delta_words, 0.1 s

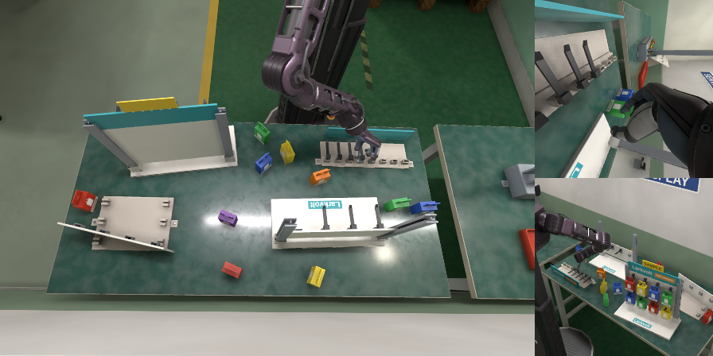R 353 806 362, 1 74 -67, 100 -1 1, 15, tips 13 20 104, 13 59 105, 5 37 62, -8 34 56, -18 33 50. Base. Camera 920, 4 94 34, 100 -4 0

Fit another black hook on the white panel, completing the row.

R right 36 down 24 away 42 cw 1 close 1t500500500i500500500m500500500r500500500l500500500 B500500500
